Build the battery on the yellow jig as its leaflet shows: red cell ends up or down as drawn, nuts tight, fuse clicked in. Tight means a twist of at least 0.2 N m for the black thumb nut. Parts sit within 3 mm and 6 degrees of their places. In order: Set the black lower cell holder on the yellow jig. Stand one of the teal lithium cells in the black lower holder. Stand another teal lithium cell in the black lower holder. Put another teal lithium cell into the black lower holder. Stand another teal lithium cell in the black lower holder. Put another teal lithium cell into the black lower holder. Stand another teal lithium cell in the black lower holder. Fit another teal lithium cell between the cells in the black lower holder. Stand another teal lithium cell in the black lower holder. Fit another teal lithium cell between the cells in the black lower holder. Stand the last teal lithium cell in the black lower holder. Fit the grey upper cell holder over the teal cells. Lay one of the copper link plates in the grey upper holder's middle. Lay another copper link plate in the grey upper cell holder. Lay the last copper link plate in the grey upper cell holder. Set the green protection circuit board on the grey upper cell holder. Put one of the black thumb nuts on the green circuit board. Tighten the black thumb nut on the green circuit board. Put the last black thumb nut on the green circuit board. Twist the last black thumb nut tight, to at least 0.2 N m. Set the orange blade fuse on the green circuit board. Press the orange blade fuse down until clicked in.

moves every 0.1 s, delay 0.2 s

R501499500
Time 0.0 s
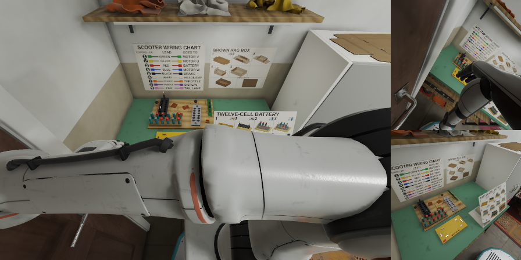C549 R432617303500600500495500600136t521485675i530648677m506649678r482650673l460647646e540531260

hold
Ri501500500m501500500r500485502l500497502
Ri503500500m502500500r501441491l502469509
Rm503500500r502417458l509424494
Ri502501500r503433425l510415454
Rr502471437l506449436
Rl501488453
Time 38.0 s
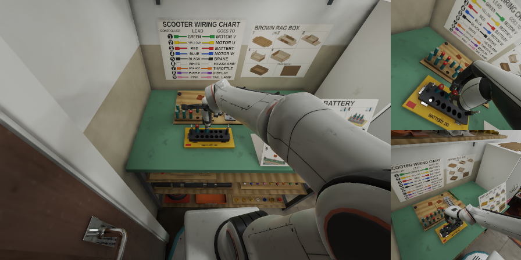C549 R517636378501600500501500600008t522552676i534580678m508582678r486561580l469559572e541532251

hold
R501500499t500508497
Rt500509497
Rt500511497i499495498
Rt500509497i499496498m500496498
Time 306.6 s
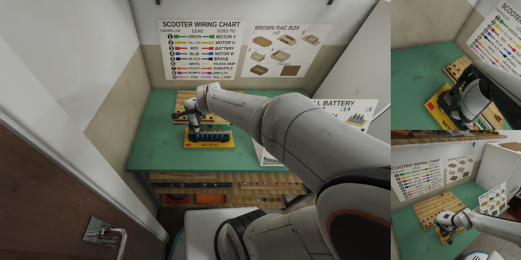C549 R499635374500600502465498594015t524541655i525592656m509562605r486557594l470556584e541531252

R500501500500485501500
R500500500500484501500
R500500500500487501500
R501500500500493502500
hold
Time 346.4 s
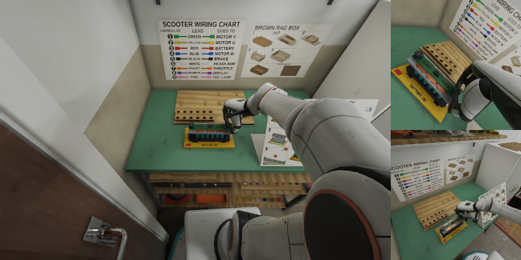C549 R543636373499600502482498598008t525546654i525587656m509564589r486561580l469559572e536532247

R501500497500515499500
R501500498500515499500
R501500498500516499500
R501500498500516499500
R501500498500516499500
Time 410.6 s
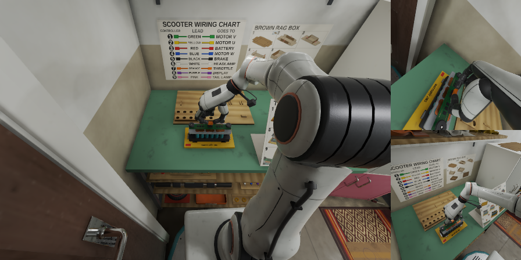C549 R520632375501600504400501501008t525545654i525585656m509564589r486561580l469559572e541533280

Rt500498500i500502500
Rt500497500i500502500
Rt500496500i499504500
Rt500498500i499504500m500499502r500499501l500499501
Rm500499508r500500505l501497504
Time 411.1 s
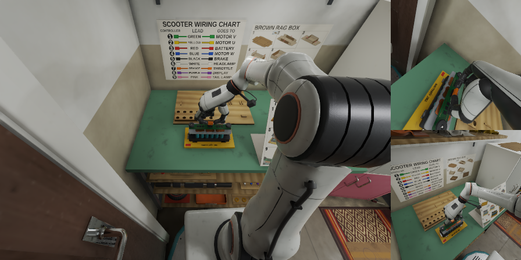C549 R520632375501600504400501501013t524542654i525589656m509564589r486561580l469559572e541533280

Rt500500501m500499508r500498505l501496505
R500496499i500501500m500500509r500496506l501498507
R500490499m500500508r500498508
R500480500m500499507l501500503
R501471500m500500503r500501505l501500502
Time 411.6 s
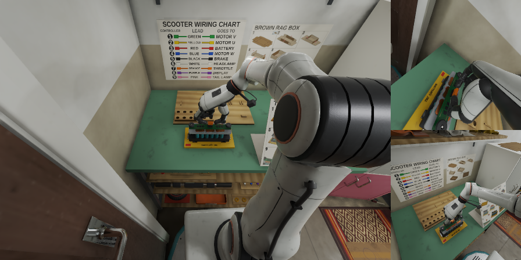C549 R520631375501600504400501501016t524540655i524593656m509562600r486557587l469555579e541533279

R500470499m500500502r500500503l500500503
R500477499
R500486499l500500502
hold
hold
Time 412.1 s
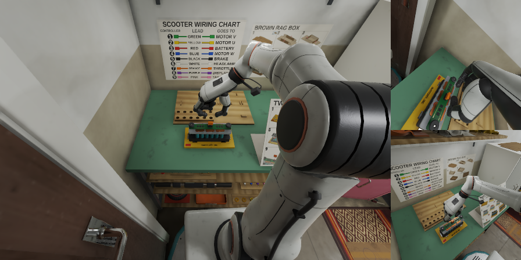C549 R520618375501600505400501501016t524540655i524593656m509562605r486557594l469556584e541533276

hold
hold
Ri500501501
Rt518507503i500508504m499499506r500500502
Rt550532498i498549511m498513543r499500524l501499508
Rt564558482i506587497m496573572r494538568l495512543
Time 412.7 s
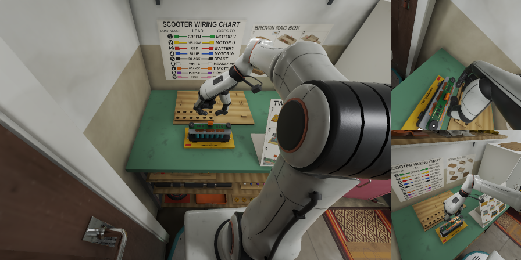C549 R520618375501600504400501501016t525540655i524594657m509562606r486557594l469555584e541533276

Rt547575462i510584482m498636541r490612564l481560562
Rt507575451i511551475m499630494r491637517l470607530
Rt487549466i508519486r495601474l476596494
Rt487521486i505509491m501519486r500527485l494547481
R501499500t494501502i498491509m500499501r500501498l501515488
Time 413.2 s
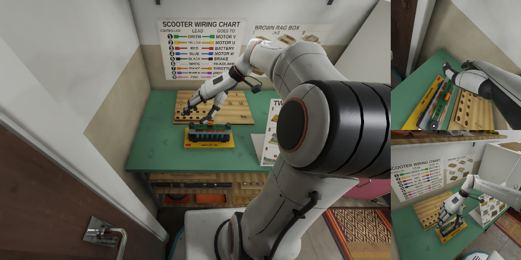C549 R520618375501600504400501501044t594634613i534696646m506702660r476682658l444641644e541533276

Rt496480514i488447535m499446525r502464520l503496503
Rt484459519i487399539m500378507r505406514l509445520
Rt468443510i493394520m503370455r509373465l521396495
Rt456443494i500427500m504420429r508408431l522405452
R500499499t469463489i502467494r504466437l505451444
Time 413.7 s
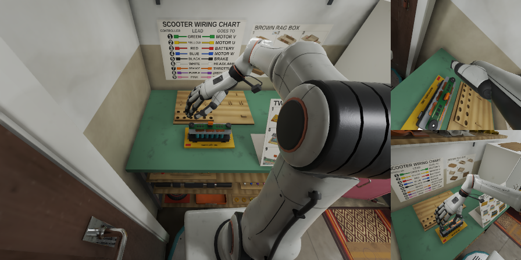C549 R520618375502600504400501501000t571614625i523621683m505610672r479620669l451629647e541533276

Rt483479496i501490497r501496473l506490468
Rt493496497i500495499m500499495r500500492l505500492
Rt497496498i500497499m500500498r500500497l502501494
R501503499t498497497i500496499
R501506499i500498500
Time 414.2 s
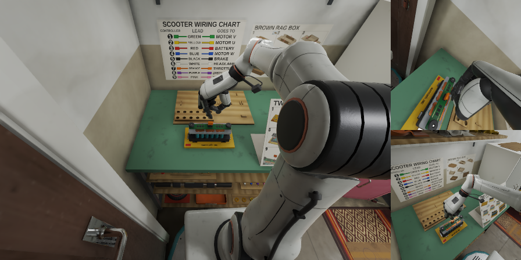C549 R520618375501600504400501501000t532566616i524570677m509562606r486557595l468554589e541533276

R501510498
R501512498
R501511499
R501509499
R500507499
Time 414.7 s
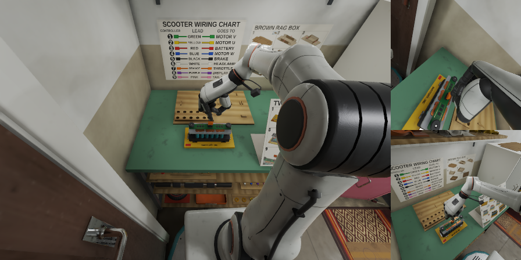C549 R521623374501600504400501501000t530563614i525567677m509562606r486557594l468555585e541533277

R501508499501500500500
R502509500i500503501
R502510500
R502510500i499504501
R502512499
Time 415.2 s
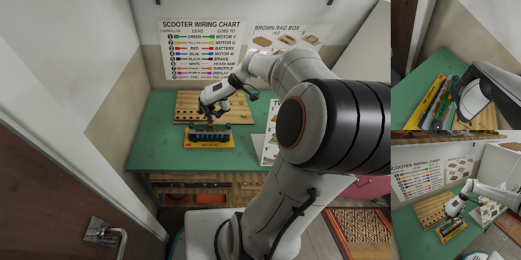C549 R520625375500600505400500501000t530562614i525566676m509562606r486557594l468555585e541533278

R502513500
R503513500i499505502
R503513500
Ri499506502
Ri498508503
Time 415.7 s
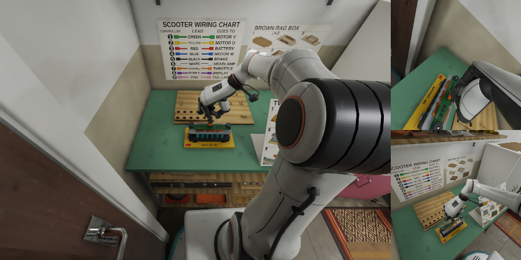C549 R520625375500600505400500501000t530562614i525564676m509562606r486557594l468555585e541533278

hold
R504513500i498509503
R503507500i498510503
R503499500i498511503
R502487495i498510503
